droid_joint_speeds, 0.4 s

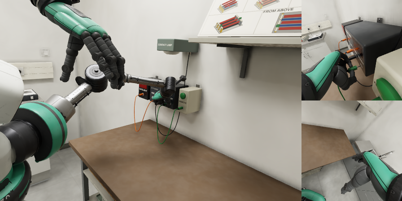R joints 161 11 -81 77 -71 107 -110, 361 50 463, 0 0 -100, 100 0 0, 96, tips 15 -12 123, 21 106 124, 4 106 125, -13 107 122, -28 104 102. L joints -9 125 1 68 78 -91 135, 426 739 210, 18 43 -89, 77 -62 -14, 2, tips 18 -34 107, 19 -57 108, 6 -45 65, -10 -42 58, -21 -40 53. Torso joints 180. Base. Camera 554 -296 531, -19 94 -27, 98 21 5

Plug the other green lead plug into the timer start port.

[0.00, 0.00, 0.00, 0.00, 0.00, 0.00, 0.00, 0.00, 0.000, 0.000, 0.000, 0.000, 0.000, 0.000, 0.000, 0.000, 0.000, 0.000, 0.000, 0.000, 0.000, 0.000, 0.000, -0.09, 0.01, 0.04, -0.09, 0.02, 0.03, -0.04, 1.00, 0.000, 0.000, 0.000, 0.000, 0.000, 0.000, 0.000, 0.000, 0.000, 0.000, 0.000, 0.000, 0.000, 0.000, 0.000, 0.000, 0.000, 0.000, 0.000]
